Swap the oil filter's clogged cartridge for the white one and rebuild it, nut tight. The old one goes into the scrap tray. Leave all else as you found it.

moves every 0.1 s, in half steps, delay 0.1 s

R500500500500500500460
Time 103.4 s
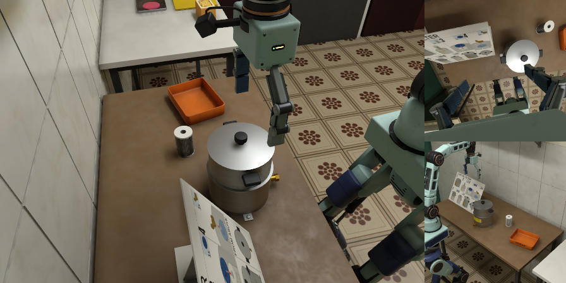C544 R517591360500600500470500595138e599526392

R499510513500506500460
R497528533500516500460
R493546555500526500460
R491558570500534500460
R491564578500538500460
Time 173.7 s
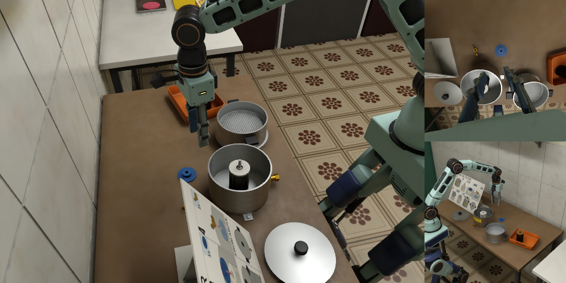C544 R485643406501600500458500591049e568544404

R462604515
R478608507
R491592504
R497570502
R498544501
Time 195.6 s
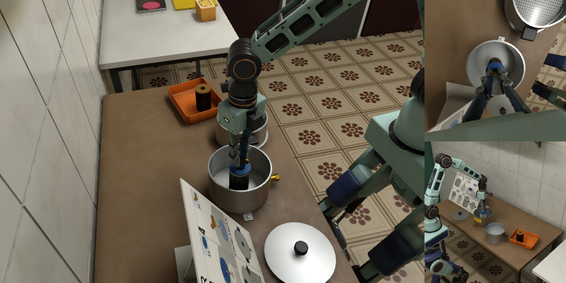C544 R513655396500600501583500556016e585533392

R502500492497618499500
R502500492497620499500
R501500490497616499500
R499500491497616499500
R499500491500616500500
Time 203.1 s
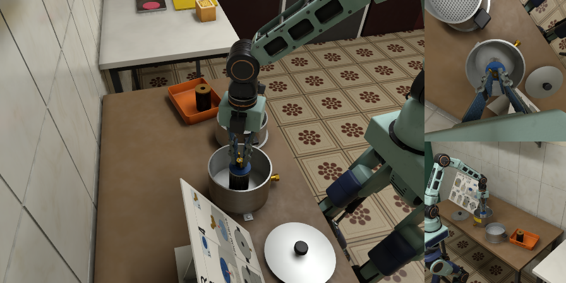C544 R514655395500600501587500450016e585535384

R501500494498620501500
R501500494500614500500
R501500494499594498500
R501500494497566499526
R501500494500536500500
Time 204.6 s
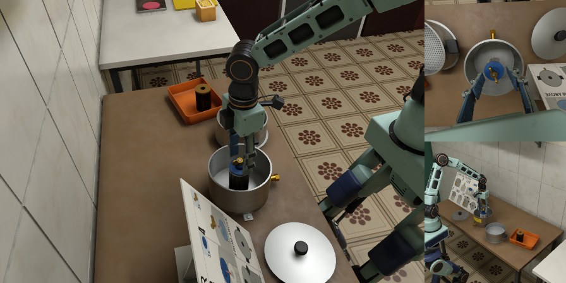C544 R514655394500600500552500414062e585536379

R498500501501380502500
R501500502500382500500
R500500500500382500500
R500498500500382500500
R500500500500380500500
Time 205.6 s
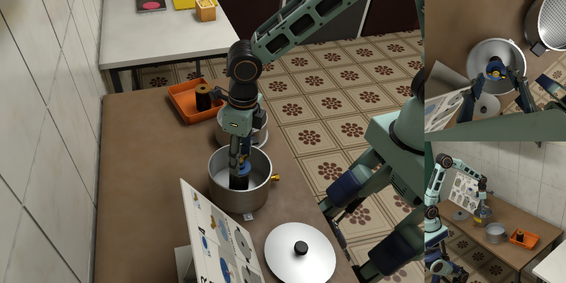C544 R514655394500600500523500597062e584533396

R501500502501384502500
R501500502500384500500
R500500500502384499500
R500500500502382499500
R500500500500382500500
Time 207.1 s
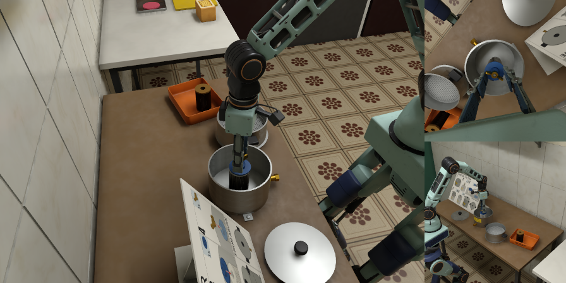C544 R514655395500600500484500401038e583534416

R500502500500466500500
R500500500500490500500
R501500497
hold
hold
R501500497499526498500
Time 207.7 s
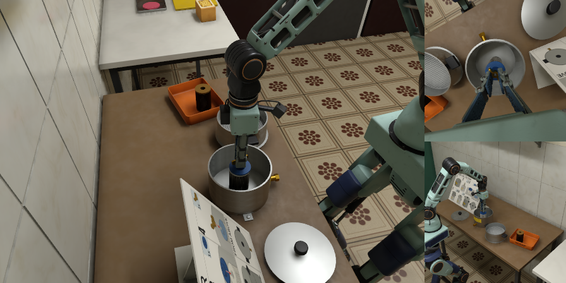C544 R514655395500600500507500400016e582535418

R501500497499554498500
R501500497500584500500
R501500497500608500500
R501500497498618501500
R501500497498620501500
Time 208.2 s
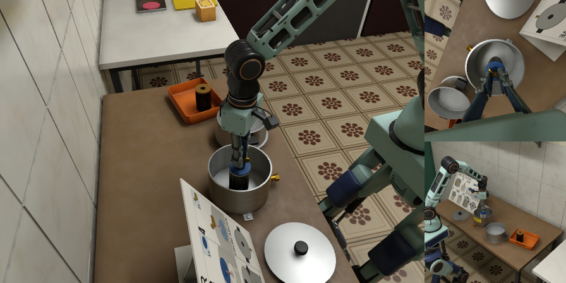C544 R514655395500600500441500419016e583534414

R499500496500618500500
R499500496500618500500
R501500497500620500500
R501500497498620501500
R501500497498622501500
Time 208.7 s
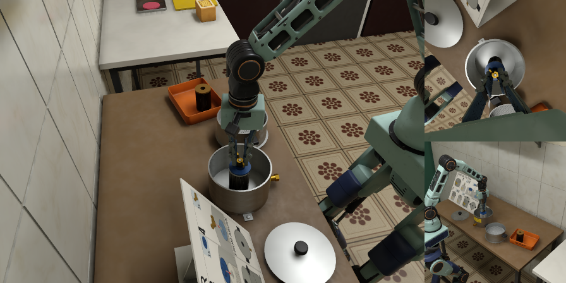C544 R514655395500600500402500518016e584533407

R501500497500620500500
R499500496499620498500
R502500496497618499500
R502500496498622501500
R501500494500618500500
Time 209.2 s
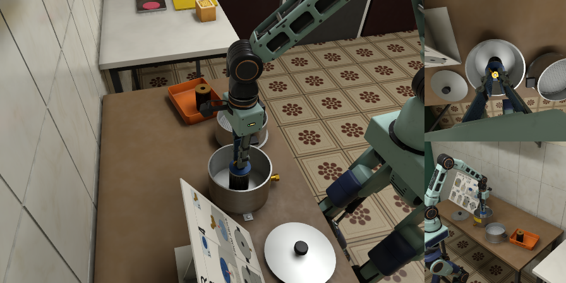C544 R514655395500600500474500597016e584532400

R501500494499618498500
R501500494497620499500
R501500494498620501500
R501500494500620500500
R501500494500620500500
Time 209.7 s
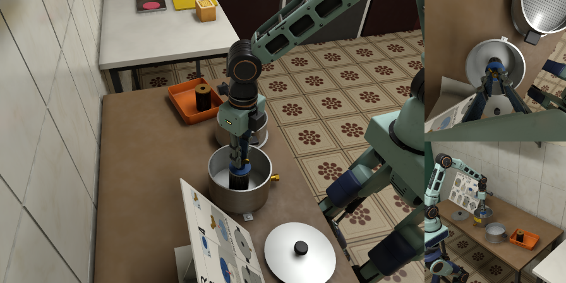C544 R514655395500600501576500565016e585533393

R501500494498618501500
R501500494498618501500
R501500494497618499500
R501500494497620499500
R501502494500620500500
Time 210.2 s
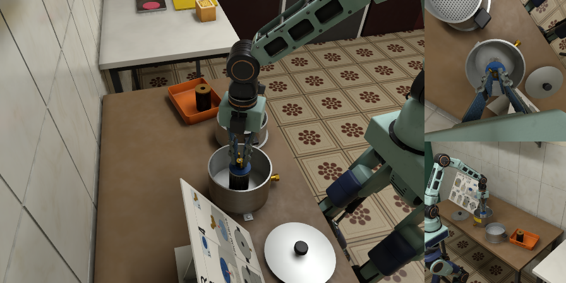C544 R514655395500600500592500461016e585534386

R501502494500620500500
R501502494500616500500
R501502494498594501500
R501500494498568501526
R501500494499536498500
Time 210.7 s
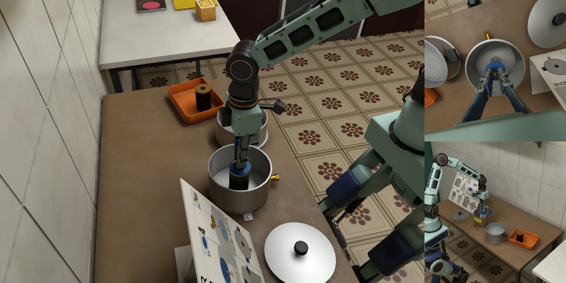C544 R514655395499600500517500401016e585536377

R501502497499512498500
hold
hold
hold
R500500500500496500520
R500498500500476500500
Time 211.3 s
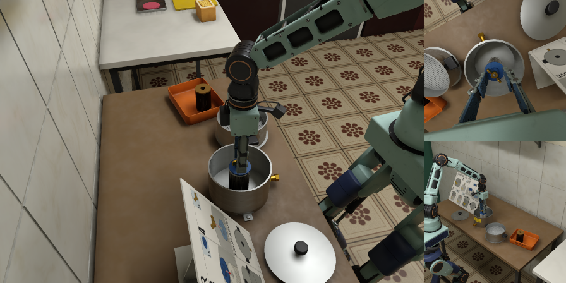C544 R514655395500600500507500400042e585537376

R500498500500450500500
R500500500500418500500
R500500500501394502500
R500500500501384502500
R500500500500382500500
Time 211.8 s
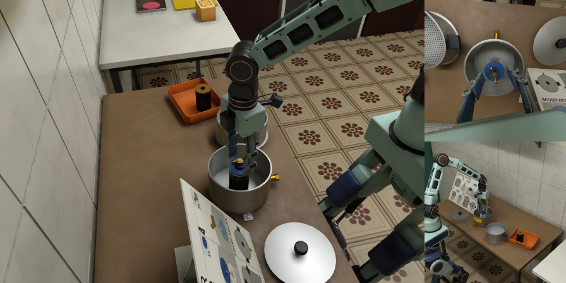C544 R514655395500600500561500421062e585535381

R500500500500384500500
R500498500500382500500
R500498500500382500500
R498500501500382500500
R500500500500382500500
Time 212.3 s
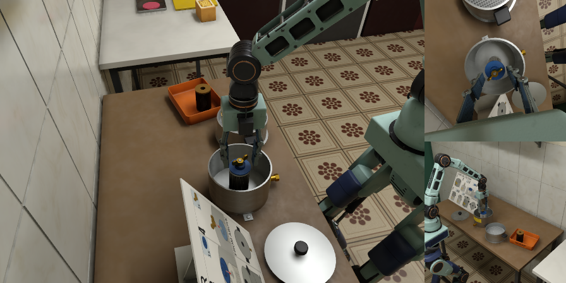C544 R514655395500600500598500520062e585533389

R500500500500382500468
R500500500500384500500
R500500500500386500500
R500500500500410500500
R496500498498434501470
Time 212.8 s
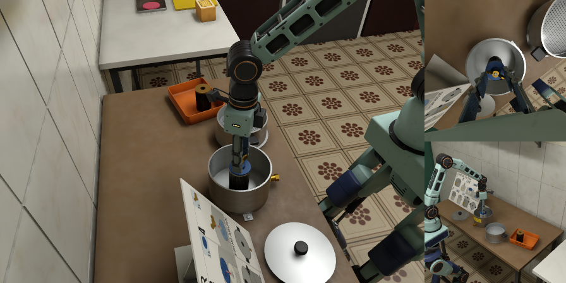C544 R514655395501600500525500597038e584533396

R500500500500466500500
R500500500
hold
hold
R499500496498500501500
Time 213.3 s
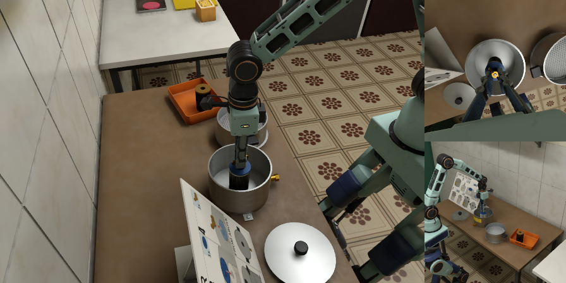C544 R514655395500600500493500600016e584533398

hold
hold
R499500496500526500500
R499500496500554500500
R499500496500582500500
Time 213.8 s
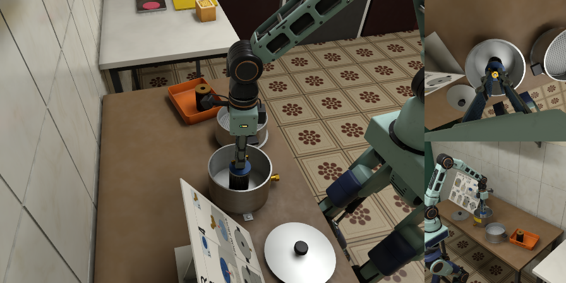C544 R514655395500600500506500600016e584533398

R499500496498604501500
R499500496498614501500
R499500496498614501500
R499500496497618499500
R499500496497616499500
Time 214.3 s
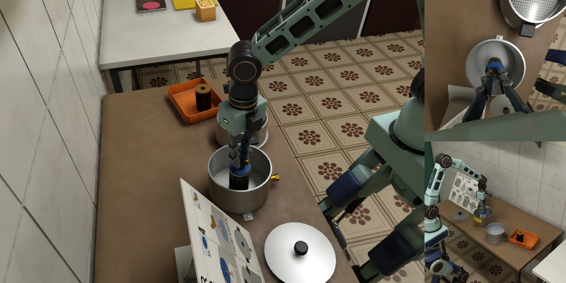C544 R514655395500600500586500551016e585533392

R501500494500618500500
R501500494500616500500
R501500494500614500500
R501500494498616501500
R501500494498618501500
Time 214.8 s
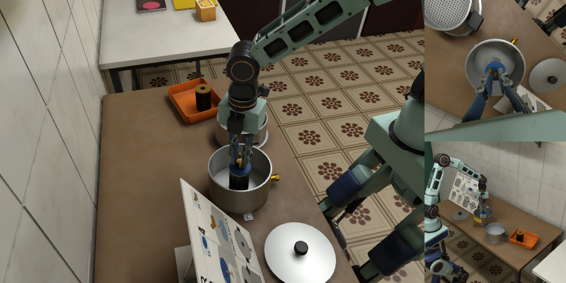C544 R514655395500600500585500448016e585534384

R501500494499614498500
R501500494499596498500
R501500494500570500500
R501500494500540500500
hold
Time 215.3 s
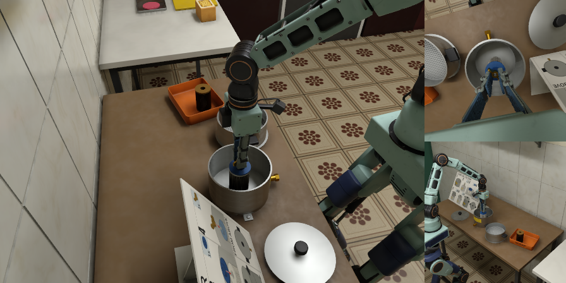C544 R514655395500600501522501402017e585537377

hold
R501500494498508501528
hold
hold
hold
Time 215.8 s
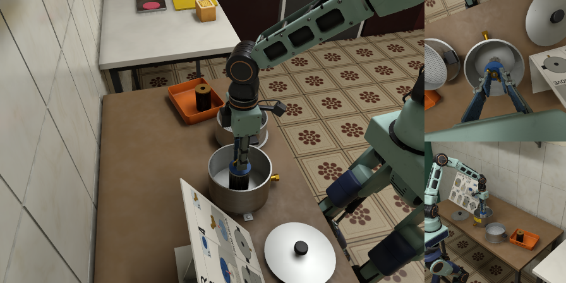C544 R514655394500600500519500402030e585537377

hold
hold
R500496500
R500480500
R499460503500496500484
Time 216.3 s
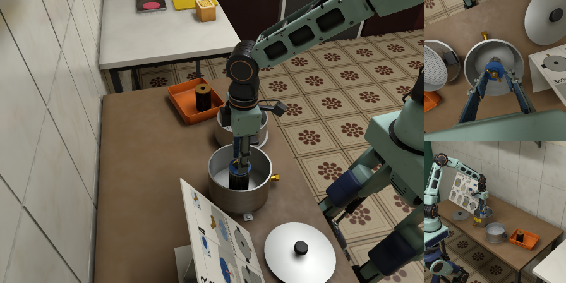C544 R514655395500600500517500401045e585537377

R501446516500474500500
R498442530500450500500
R496462538502432499500
R494486542502424499500
R495498544500420500500
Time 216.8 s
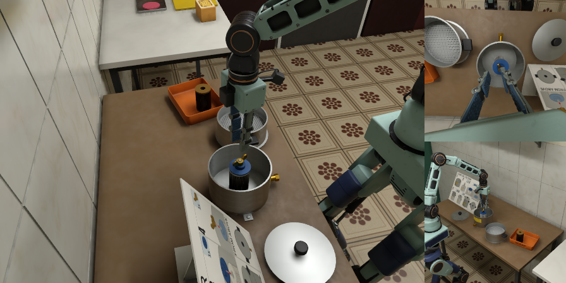C544 R513643401500600500555500417029e590532383

R496500545500420500500
R495504544500420500500
R495508544502420499500
R495512544502420499500
R495514544500418500500
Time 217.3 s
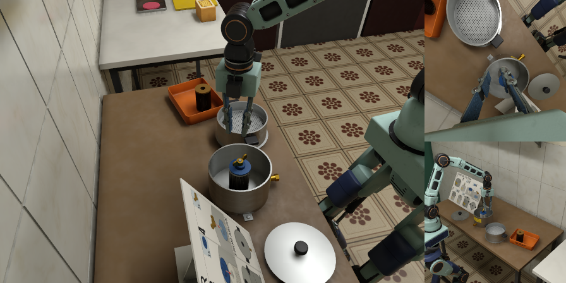C544 R512644413500600500597500478029e587532392

R495518544500418500500
R495518544500420500500
R497520543501420502500
R498522544501420502500
R497526543500424500500
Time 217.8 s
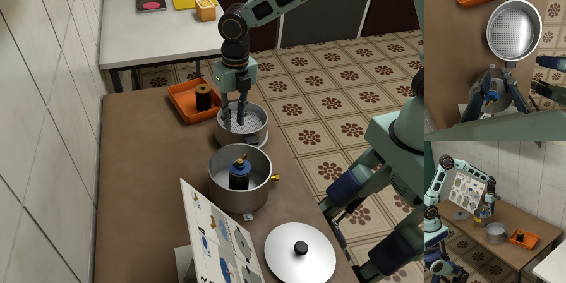C544 R511649425500600500585500552029e583533400

R495530539500428500500
R495526529500446500500
R499520520500464500500
R499512510501482502500
R501508504501492502500
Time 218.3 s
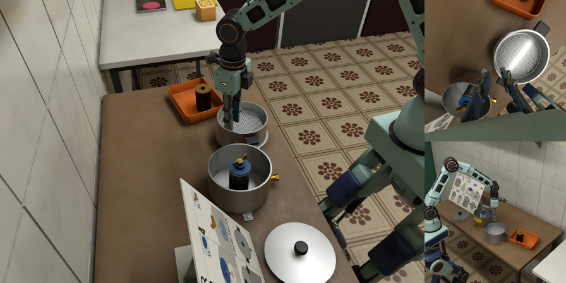C544 R510656434500600500549500587029e578536408

R500504500500496500500
hold
hold
hold
R499520503
R498542504
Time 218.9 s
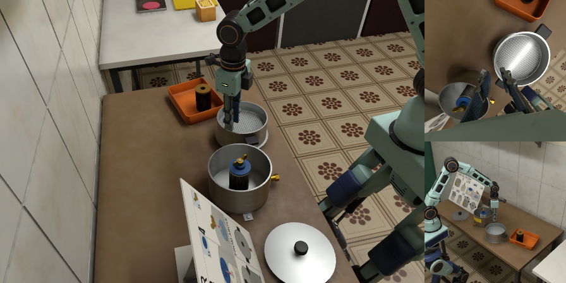C544 R510656434500600500546500589029e578536408

R497550502
R498544501
R498534501
R500524500
R500512500
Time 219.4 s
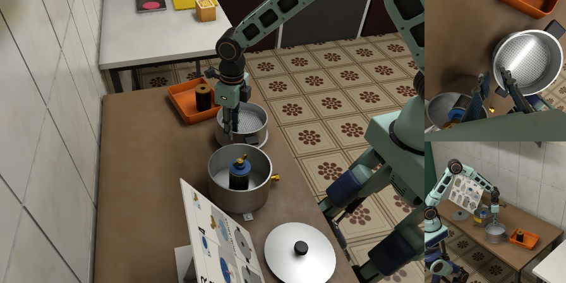C544 R509668435500600500546500589029e572541409

hold
hold
R500500500500500500471
hold
hold
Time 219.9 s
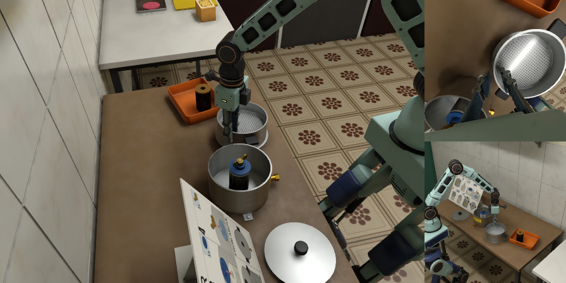C544 R509669435500600500546500589024e571542409

hold
hold
hold
hold
hold
R500488500
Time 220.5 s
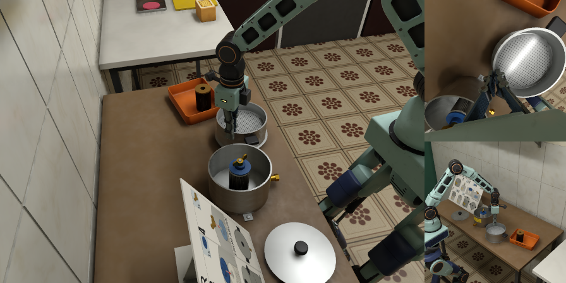C544 R509669434500600500547500589003e571542409

R500470500
R500438500
R500406500
R500390493
R499388484
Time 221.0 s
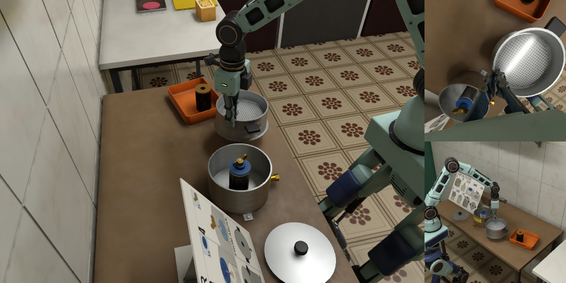C544 R509654434500600500546501589003e577537409

R499396465502500499500
R496410443
R494432421
R490452401
R489476392
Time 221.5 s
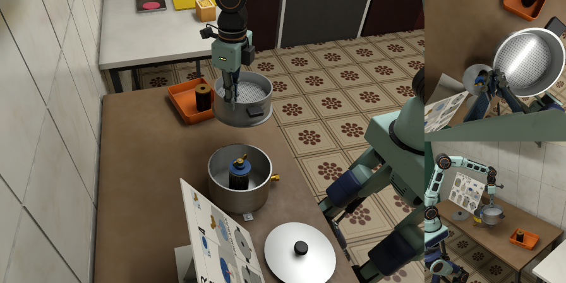C544 R508630419500600500547500588003e589530404

R492492388
R491498387
R490502390
R491518394
R493538412
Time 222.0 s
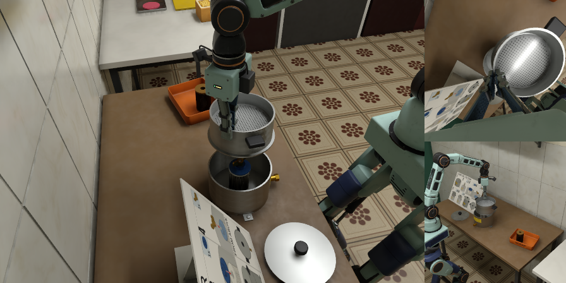C544 R505629389500600500547500588003e589530395

R495554441
R498560475
R499548496
R501530502
R503520501
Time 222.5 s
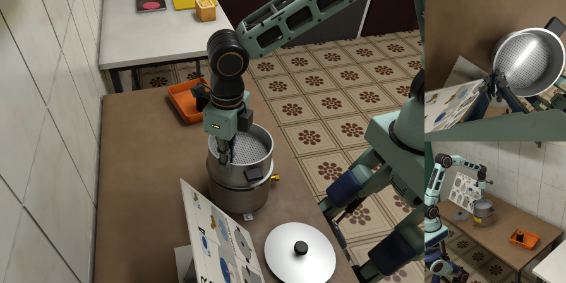C544 R504642378500600500546500589003e584534389

R500518500
R500512500
hold
hold
R501504502500500500523
hold
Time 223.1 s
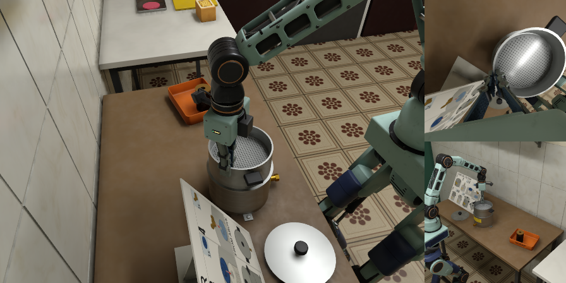C544 R505645378500600500547500588003e582535389

hold
hold
hold
hold
R500486500
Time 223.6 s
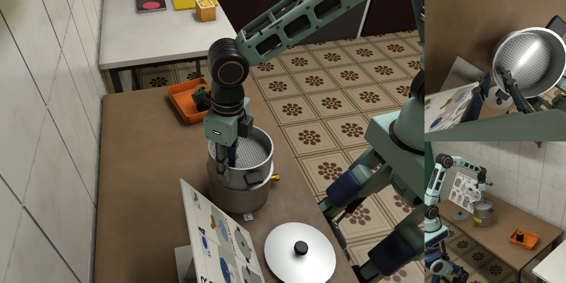C544 R505646378500600500547500588029e582535389

R500458500
R507432496500498500524
R517418486
R538428470500496500500
R560452453500492500500
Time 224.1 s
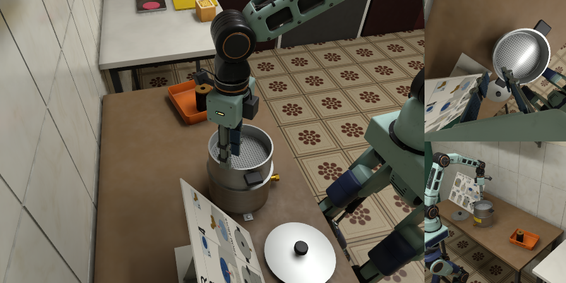C544 R507630376500600500546500589043e588531390

R578482444502490499500
R580504440501490497500
R578524440499490498500
R569546445499492498500
R564566451499492498500
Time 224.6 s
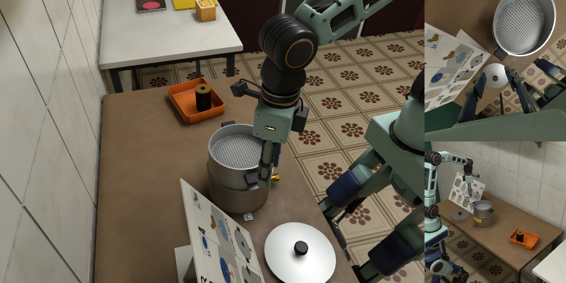C544 R528630361499600500537500593053e603525391

R555578459500494500500
R548582464500494500500
R545584466499494498500
R543584467499494498500
R538580470
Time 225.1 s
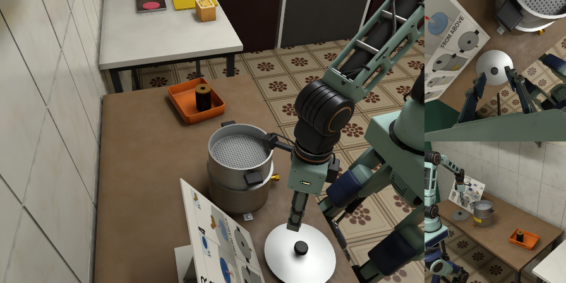C544 R542652350500600501532499595053e602527386

R531572478498496501500
R516552487
R505530497
R502516499
R500506500
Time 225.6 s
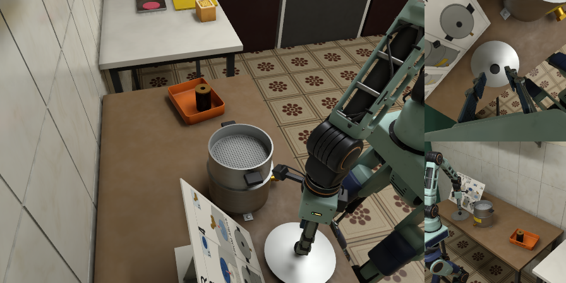C544 R547667346500600500529500596053e596530379

hold
hold
R500530500
R500558500
R499558498
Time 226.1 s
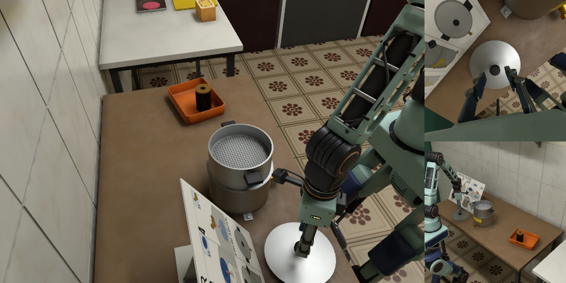C544 R548672346500600500529500596053e594532378

R500536500
R500518500
hold
hold
R501498502500500500468
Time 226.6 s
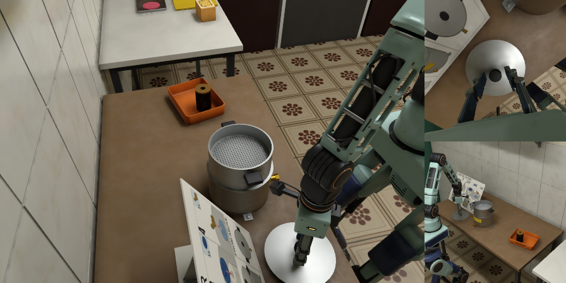C544 R547679346500600500529500596053e589536374

hold
R500500500
hold
hold
hold
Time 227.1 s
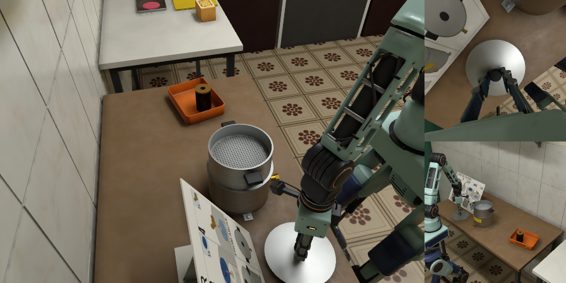C544 R547678346500600500529500596030e589536374

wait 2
R500490500
R500472500
R500440500
R498410501
R497394507
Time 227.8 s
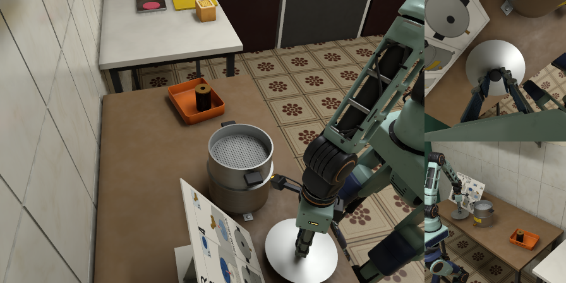C544 R547672346500600500529500596030e593533377

R493392512
R488392518
R482392524
R477400534
R469408544
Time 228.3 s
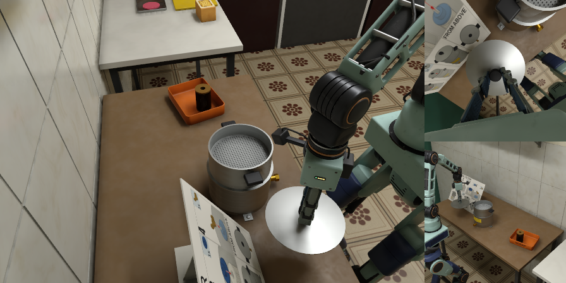C544 R545642350500600500529501596030e608524389

R457430562
R446456578
R440474587
R436484589
R438488588
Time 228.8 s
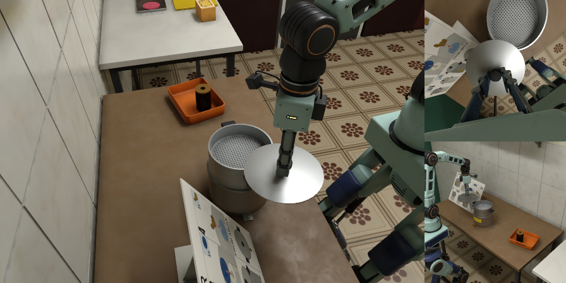C544 R532625368500600499529501596030e610523395

R438488591
R439494590
R442506583
R461530554
R482548524
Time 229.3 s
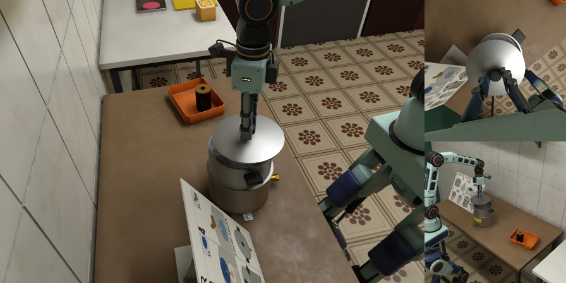C544 R516624392501600499529501596030e599526397

R496544505
R500528500
R502522499
R502520499
R500512500
